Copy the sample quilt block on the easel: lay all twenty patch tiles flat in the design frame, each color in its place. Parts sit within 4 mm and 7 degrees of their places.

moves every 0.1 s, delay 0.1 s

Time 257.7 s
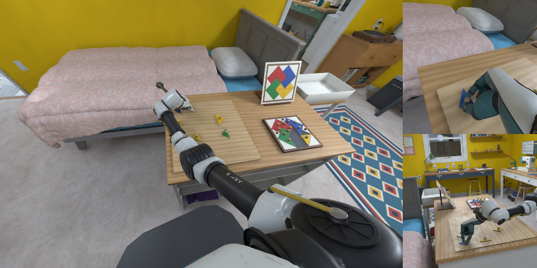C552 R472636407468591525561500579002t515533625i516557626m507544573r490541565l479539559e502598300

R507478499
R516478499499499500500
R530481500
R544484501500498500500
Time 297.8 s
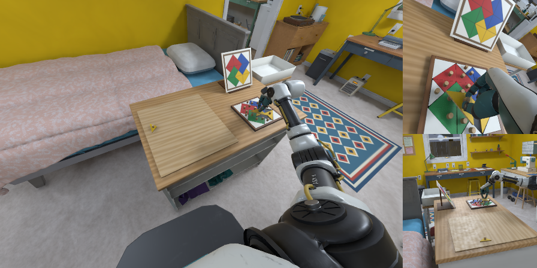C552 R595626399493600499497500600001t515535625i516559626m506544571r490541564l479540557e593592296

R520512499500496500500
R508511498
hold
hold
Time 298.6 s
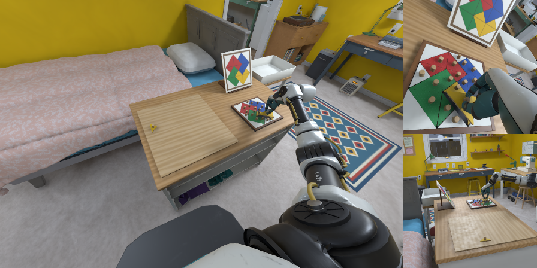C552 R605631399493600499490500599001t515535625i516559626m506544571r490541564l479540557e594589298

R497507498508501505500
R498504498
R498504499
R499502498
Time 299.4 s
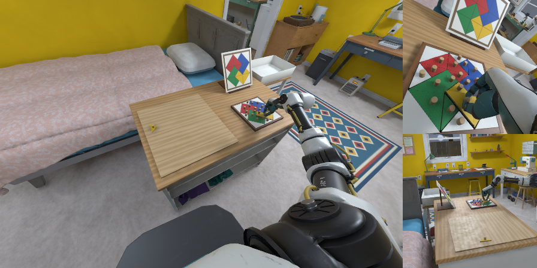C552 R604635399488599508491491599001t515535625i516559626m506544571r490541564l479540557e598590292

R501499497499500499500
R499500499497500498500
R498500500496500497500
R498500500496500497500
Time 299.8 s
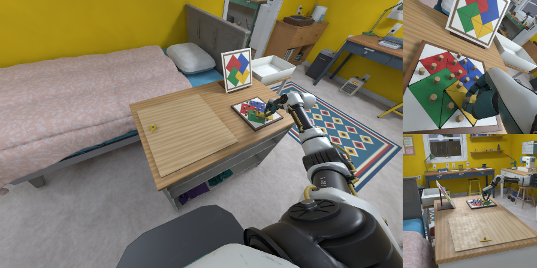C552 R605635399489599506491493599001t515535625i516559626m506544571r490541564l479540557e597590293

R499500499497500498500
Rt500502499i500498499
R499499498t500501500i500499500
Rt500499500i500501500
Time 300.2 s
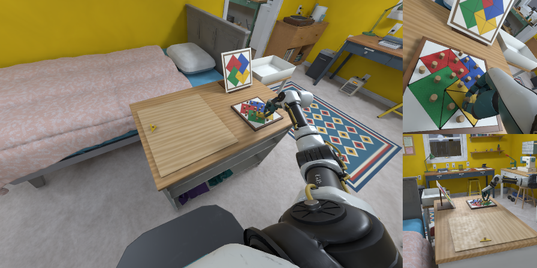C552 R605636399491600502491497600001t515535625i516559626m506544571r490541564l479540557e594591296

Rt500497500i500503500
Rt500495500i499505500
Rt500495500i499505500m500500501r500500501l500500501
Rt500498500i499503500m500500502r500500502
Ri500501499l500500502
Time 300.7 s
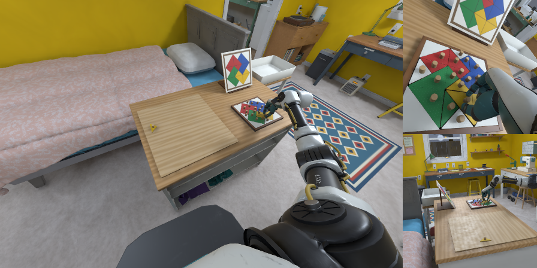C552 R605636399491600502491497600008t515530625i515563626m506544571r490541564l479540557e594591296

Ri500500499m500500502
Rl500499501
R499496498
R499488498
R498479498t500498500i500502500
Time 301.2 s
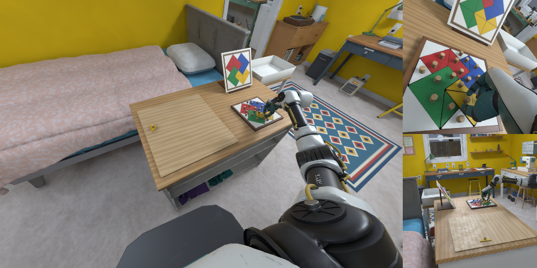C552 R605636399491600502491497600009t515530625i515563625m506544574r490541566l479539559e594591296

R493474497500498500500
R484477496500495499500
R470484494500491498500
R457491491500487498500
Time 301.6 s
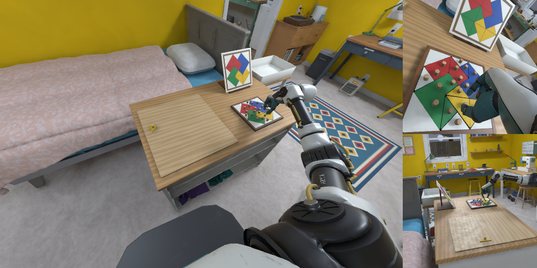C552 R601627399492600502487497599011t514528625i515565625m506544574r490541566l479539559e597588295

R443496489501483497500
R435497487501480497500
R430498486501479496500
R430498486501478496500
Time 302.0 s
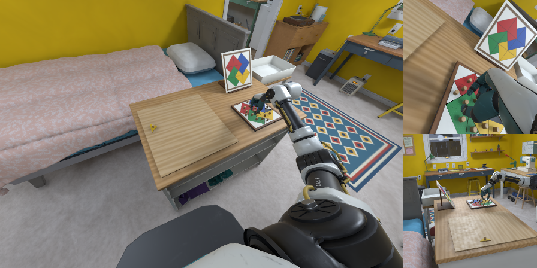C552 R578626395496600501463497593011t514528625i515565625m506544574r490541566l479539559e595593293

R430498487502479497500
R431498487502479497500
R430498486502478497500
R430498486502478497500
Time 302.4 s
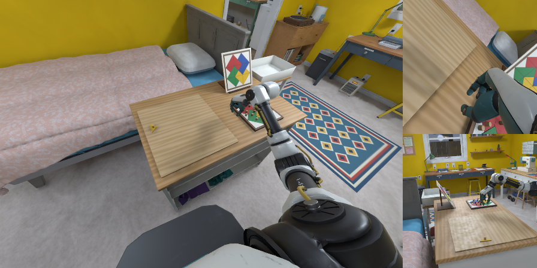C552 R551627390501600504438498578011t514528625i515565625m506544574r490541566l479539559e582603296

R430498486503479497500
R430498486503479497500
R430498486503479498500
R430498486503478498500
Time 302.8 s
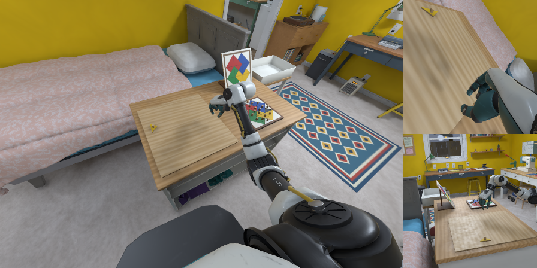C552 R523626385504600508417499556011t514528625i515565625m506544574r490541566l479539559e560611299

R431498486503479498500
R431498486504479498500
R431498486504479498500
R432498486504478499500
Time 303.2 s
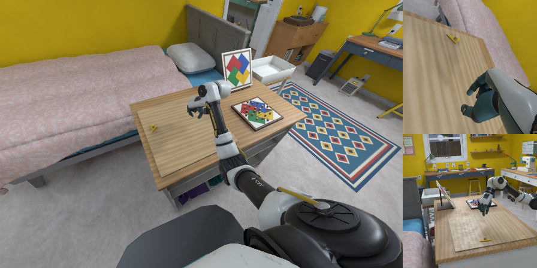C552 R496626380503599514404499529011t514528625i515565625m506544574r490541566l479539559e535613300

R432498486504479499500
R431498486504479499500
R431498486505479500500
R433498486505479500500
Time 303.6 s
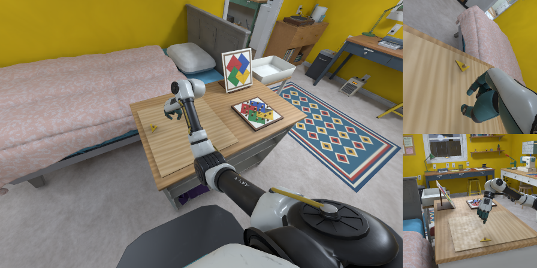C552 R468626376500598520400500500011t514528625i515565625m506544574r490541566l479539559e513608298

R441499487504481501500
R452499489503485501500
R468506493502490501500
R480512495502494500500
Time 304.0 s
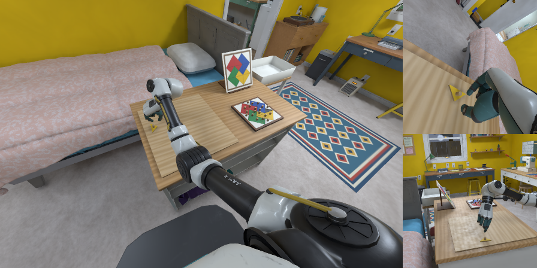C552 R446627372494597524403500476011t514528625i515565625m506544574r490541566l479539559e500599298

R491510497
hold
R500499499500500501500
R500498499
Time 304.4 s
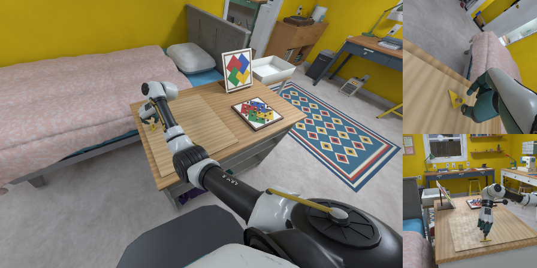C552 R443630371493597525404500473011t514528625i515565625m506544574r490541566l479539559e497597297

hold
hold
R500505498
R501512498
R501515498
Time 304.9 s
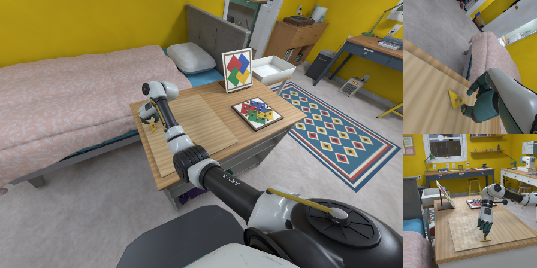C552 R443631371493597525404500472011t514528625i515565625m506544574r490541566l479539559e498597297

R500510499t500507499i500496500
hold
R500501498t500506500i500496500
Rt500504500i500496500
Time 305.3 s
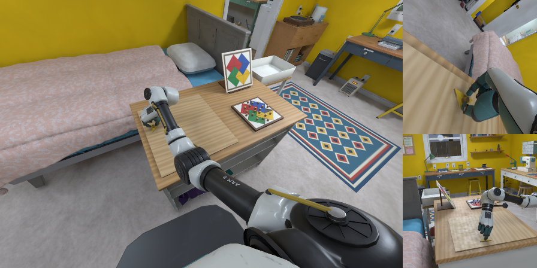C552 R443636371493597525404500472006t515533624i515563625m506544574r490541566l479539559e498599297

Ri500496500
Rt500504500i500495500
Rt500502499i500498499
Rt501502499m500500499r500500499l500501499
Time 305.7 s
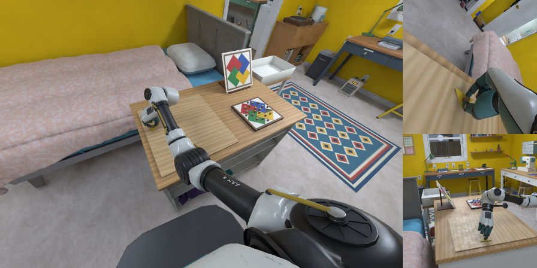C552 R443636371493597525404500472002t515535625i516560626m506544574r490541566l479539559e498599297

R499497499m500500498r500500498l500501498
R499491499
R501484499m500499498
R506479498
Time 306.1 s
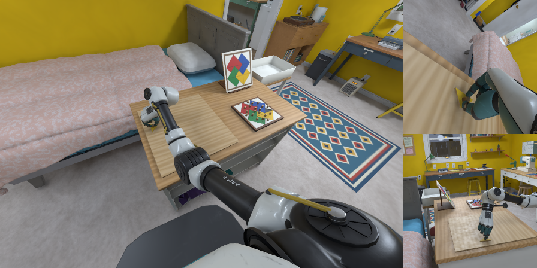C552 R443635371493597525404500473002t515535624i516560625m506544573r490541564l478540558e498599297

R514478498501501499500
R527480497501502499500
R540484496500502500500
R553489494500502500500
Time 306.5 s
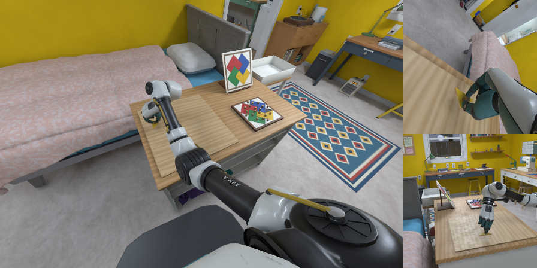C552 R448627370494596526403501474001t515536624i516560625m507543571r490540564l478540558e500600296

R562494494501503500500
R565497492
R566498491
R566498489500499500500
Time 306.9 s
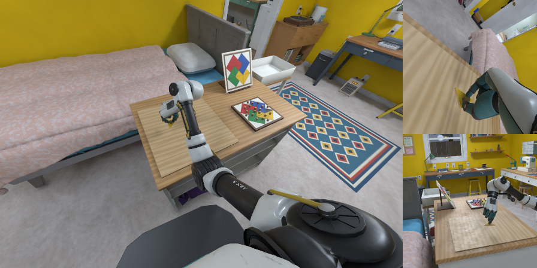C552 R471625368494596527403500477001t515536624i516560625m507543571r490540564l478540558e514611295

R566498488499497500500
R565498485499494500500
R565498483499491500500
R565499481499488499500
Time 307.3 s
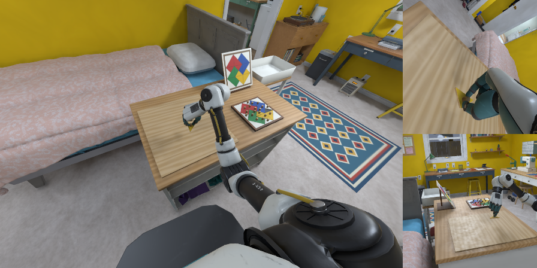C552 R497624364493596527404500473001t515535624i516560625m507543571r490540564l478540558e541617295

R564499480498485499500
R563499478498482500500
R563499476498478500500
R563499475499474500500
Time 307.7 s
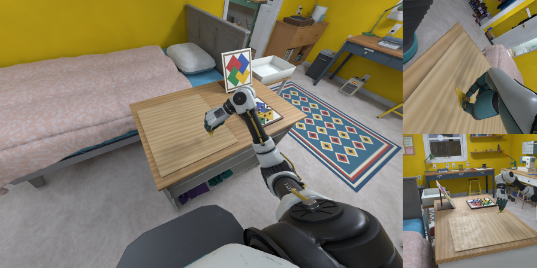C552 R522625356489596524411501455001t515535624i516560625m507543571r490540564l478540558e577609292

R561499475499471500500
R553499477499473501500
R544499480499476501500t499501500
R530499486499482500500
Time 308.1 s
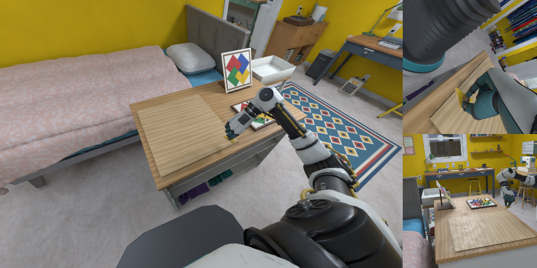C552 R545625346481597518433501426001t515535624i516560625m507543571r490540564l478540558e601590288

R518499492499489500500
R508499496500495500500t500502499
hold
hold
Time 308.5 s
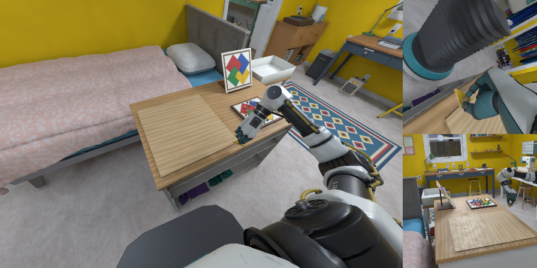C552 R554625342478597514447500415002t514535624i516560625m507543571r490540564l478540558e606584286

hold
hold
B499499501
B498497502
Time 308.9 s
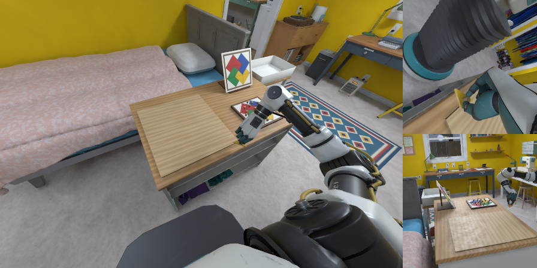C552 R554625342478597514447500415001t514535624i516560625m507543571r490540564l478540558e606584286

B497494504
B497491506
B495488509
B494486510
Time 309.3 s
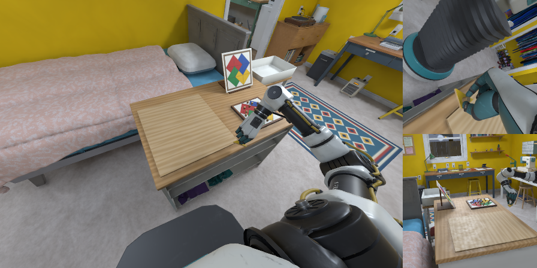C552 R554625342478597514447500415001t514535624i516560625m507543571r490540564l478540558e606584286

B493484512
B492482514
B490479516
B489476517
